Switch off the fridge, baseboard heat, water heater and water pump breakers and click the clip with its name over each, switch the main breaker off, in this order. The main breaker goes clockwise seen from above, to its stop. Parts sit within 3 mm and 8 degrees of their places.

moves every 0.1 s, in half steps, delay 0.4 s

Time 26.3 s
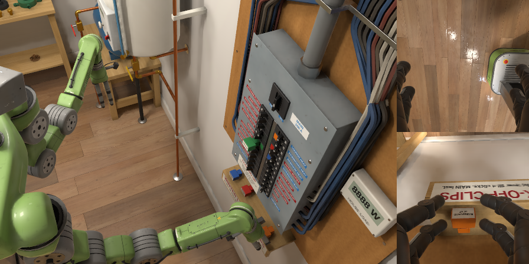C552 R563826387538591516462500592043t518470647i518530647m482530647r482470647e465777356 L405792534500600500540500408126t518574647i518426647m482426647r482574647e383758466

Rt500505500i500495500m500500499r500500499
Rt500505500i500495500m500500499
Rt500505500i500495500
Rt500505500i500495500m500501500
Rt500505500i500495500r500499500
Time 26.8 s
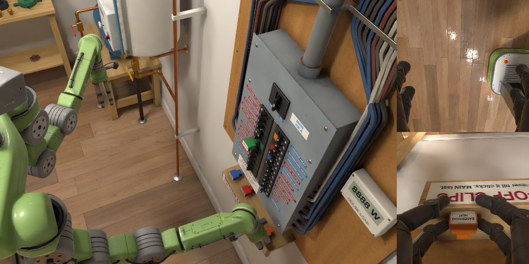C552 R565828388539591516462500592028t518479646i518522647m482526647r482474647e466776357 L405792534500600500540500408126t518574647i518426647m482426647r482574647e383758466

Rt500505500i500495500
Rt500505500i500495500
R499498498t500505500i500495500
Rt500505500i500495500
Rt500505500i500495500
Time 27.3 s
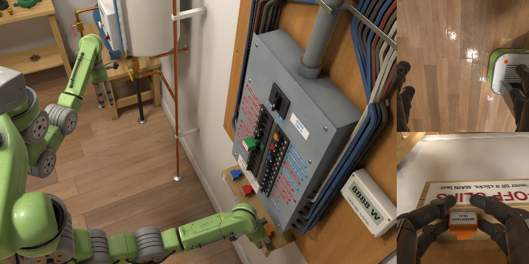C552 R565828388539591516462500592013t518486646i518515647m482527646r482473646e466776357 L405792534500600500540500408126t518574647i518426647m482426647r482574647e383758466

Rt500504500i500495500
Rt500503499i500495498m500495500r500505500
Rt500513493i500480489m500479494r500521494
Rt500502499i500496499m500496500r500503500
Rt500511495i500483492m500485495r500515495
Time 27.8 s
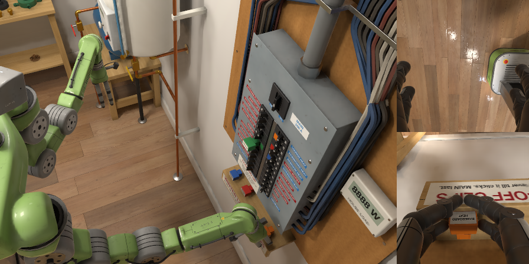C552 R565828388539591516462500592000t518494647i518508647m482527646r482473646e466776357 L405792534500600500540500408126t518574647i518426647m482426647r482574647e383758466

Rt500522487i500467479m500467486r500533486
Rt500532477i500456464m500454473r500546473
Rm500455474r500545474
R497496497t500530478
R486484492i500457465
R472468489
R458454486
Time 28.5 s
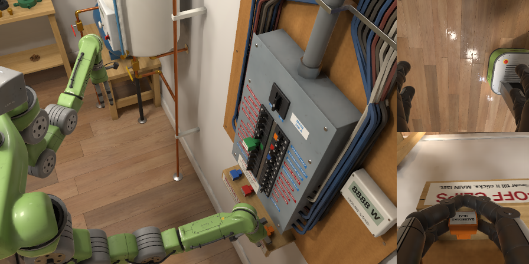C552 R565828388539591516462500592000t518497645i518506646m482524646r482477646e466776357 L405792534500600500540500408126t518574647i518426647m482426647r482574647e383758466

R447444484
R440430484500500500500
R440416489
R454406498
R472398506
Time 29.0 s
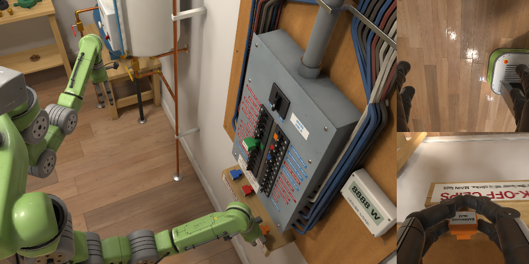C552 R556819385539590516462500592000t518497645i518506646m482524646r482477646e459779355 L405792534500600500540500408126t518574647i518426647m482426647r482574647e383757466

R483394513
R491392516
R494392517
R491390516
R491390516
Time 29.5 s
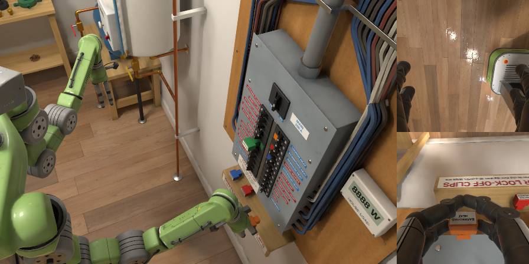C552 R546796385540590516462500592000t518497645i518506646m482524646r482477646e455776354 L405792534500600500540500408126t518574647i518426647m482426647r482574647e383758466

R491390516
R493392515
R493392515
R491394514
R491392514
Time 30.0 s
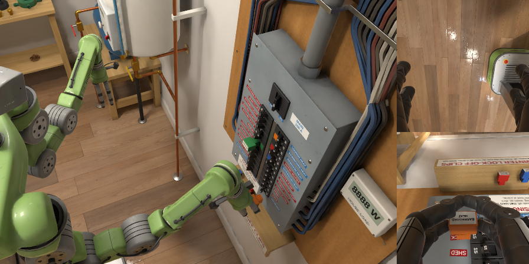C552 R544763390539591516462500592000t518497645i518506646m482524646r482477646e463755360 L405792534500600500540500408126t518574647i518426647m482426647r482574647e383758466

R492392514
R492392514
R492396514
R495404515
R507428512
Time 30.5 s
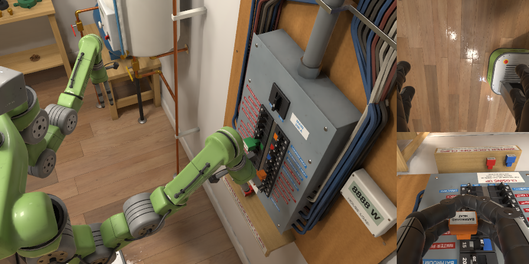C552 R542737395539591516462500592000t518497645i518506646m482524646r482477646e466736363 L405792534500600500540500408126t518574647i518426647m482426647r482574647e383758466

R520456512
R517480506e508476505
Re497492499
hold
hold
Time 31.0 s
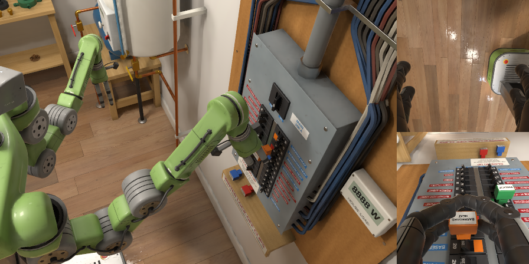C552 R544712400538591516462500592000t518497645i518506646m482524646r482477646e469710367 L405792534500600500540500408126t518574647i518426647m482426647r482574647e383758466

hold
hold
hold
hold
hold
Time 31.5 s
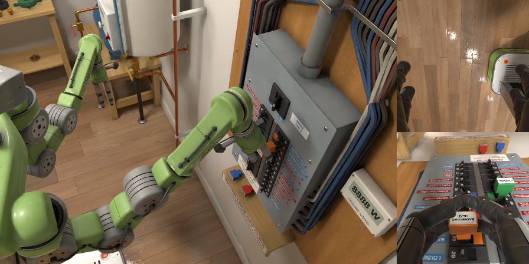C552 R545712400539591516462500592000t518497645i518506646m482524646r482477646e469708367 L405792534500600500540500408126t518574647i518426647m482426647r482574647e383757466

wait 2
R501498497
R506498500502498499500
R509498501
R509500501
R507500502
R507498502
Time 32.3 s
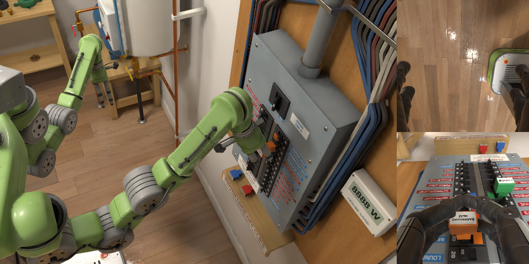C552 R545712400539591516461500592000t518497645i518506646m482524646r482477646e470708367 L405792534500600500540500408126t518574647i518426647m482426647r482574647e383757466

R507498502
R507498502
R508498503
R506498504
R505500502
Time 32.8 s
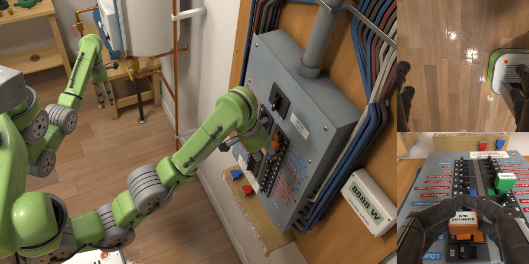C552 R548712401539590517461499592000t518497645i518506646m482524646r482477646e472708368 L405792534500600500540500408126t518574647i518426647m482426647r482574647e383757466

R504500500
R504498500
hold
R500500500
R497500499
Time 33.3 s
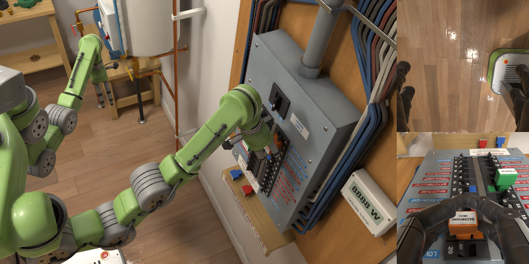C552 R550712403539590517461499592000t518497645i518506646m482523646r482476646e473707369 L405792534500600500540500408126t518574647i518426647m482426647r482574647e383757466

R497498497
R495498498
R495498498
hold
hold
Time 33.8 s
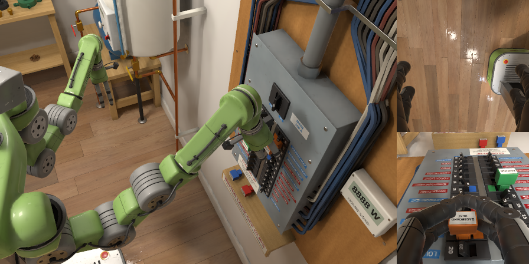C552 R550712403539590517461500592000t518497645i518506646m482523646r482476646e473707369 L405792534500600500540500408126t518574647i518426647m482426647r482574647e383757466

hold
R497498499
R500498500t500521485i500466474m500463481r500537481
Rt500498497i500492493m500483494r500518494
Rt500478501i500518500m500502500r500498500
Rt500476502i500525502m500507501r500494501
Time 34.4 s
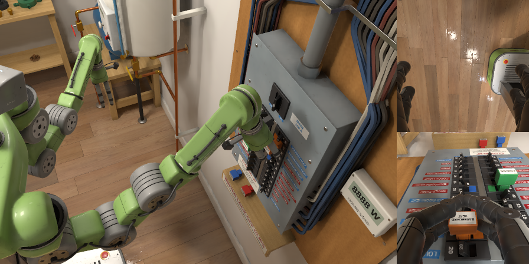C552 R550712403539590517461499592000t518497645i518506646m482523646r482476646e473707369 L405792534500600500540500408126t518574647i518426647m482426647r482574647e383757466

Rt500480502m500507501r500494501
Ri500513501m500506501
Rm500502500r500499500
R488498492
R469498482m500499500
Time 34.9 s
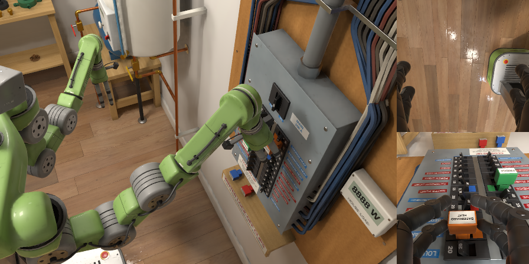C552 R550712403539590517461499592031t518475646i518522646m482527646r482472646e474707369 L405792534500600500540500408126t518574647i518426647m482426647r482574647e383757466

R460508479500500496500
R461524481504500488500
R471538485507500480500
R488552492512500474500
R503558497513502472500e474614488 Le501498502
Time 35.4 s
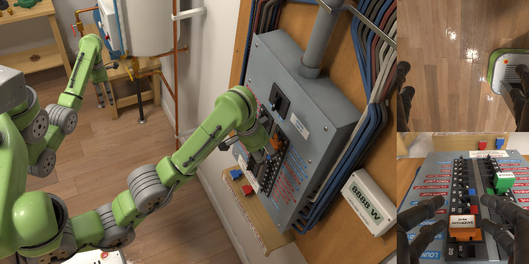C552 R545712401541590518461500592044t518470646i518530647m482530647r482470647e469711367 L405792534500600500540500408126t518574647i518426647m482426647r482574647e383757466

R511556500513502472500
R517538506510500477500
R533518513
R545508517501500497500
R550502517
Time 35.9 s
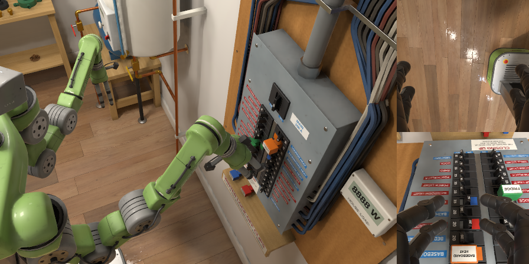C552 R543725400562574526462500592044t518470646i518530647m482530647r482470647e462740364 L405793534500600500540500408126t518574647i518426647m482426647r482574647e383757466

R543500505
R527498486
R514498469
R510498464
R509498469m500495499
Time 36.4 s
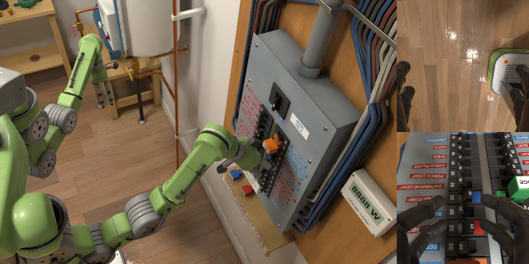C552 R554728404565571527461500592044t518470646i518530647m482530647r482470647e466742366 L405792534500600500540500408126t518574647i518426647m482426647r482574647e383757466

R507500480m500490498
Rm500490498
Rm500490499
Rm500488499
R492500490m500488499
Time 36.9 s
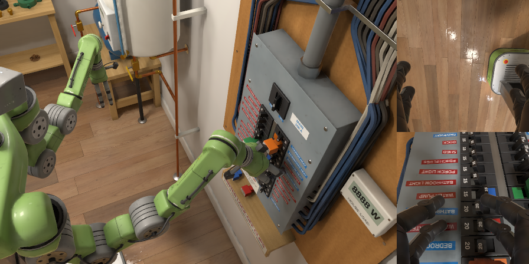C552 R558728399565571528461500592044t518470646i518530647m482535647r482470647e470742363 L405792534500600500540500408126t518574647i518426647m482426647r482574647e382757466

R473500487m500487498
R450502483
R426510475m500490498
R425530484500500504500m500502501
R450562509497500510500m500506501
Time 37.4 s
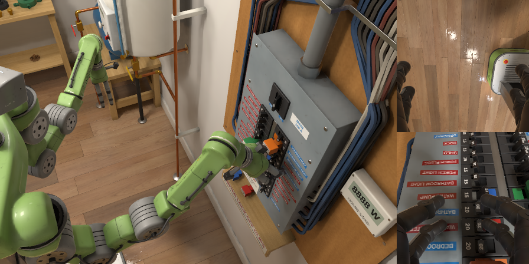C552 R556728398565570528461500592044t518470646i518530647m482530647r482470647e468743363 L405793535500600500540500408126t518574647i518426647m482426647r482574647e383757466

R475588531494500513500m500507501
R486602537492500514500
R488600537494500513500
R486598535494500513500
R482596532496500512500
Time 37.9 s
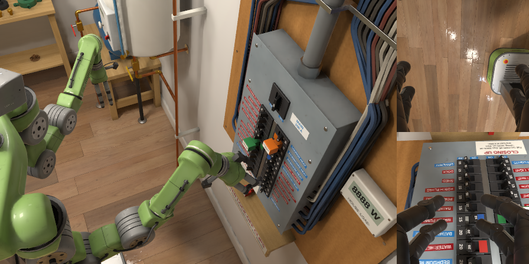C552 R541738397563573527461500592044t518470646i518530647m482526646r482470647e459751361 L405792534500600500540500408126t518574647i518426647m482426647r482574647e383757466

R482596532496500512500
R485596534496500512500
R488598535496500512500
R488598535496500512500
R486598535495500510500
